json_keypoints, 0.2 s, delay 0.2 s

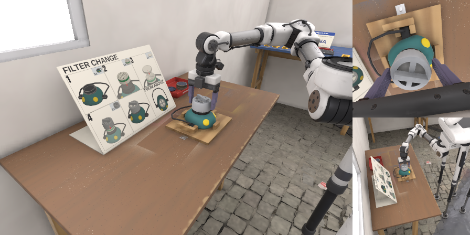R 637 -13 916, 0 0 -100, -100 -1 0, 86. Base. Camera 299 646 1280, 49 -71 -51, -81 -58 2
{"arm": {"points": [636.9, -13.9, 1035.7, 689.9, -12.5, 915.8, 584.3, -14.1, 915.6]}, "base": [0.0, 0.0, 0.000]}

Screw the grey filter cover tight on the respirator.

{"arm": {"points": [636.6, -14.0, 1035.8, 675.7, 22.8, 916.2, 598.5, -49.3, 915.5]}, "base": [-0.1, 0.1, 0.000]}
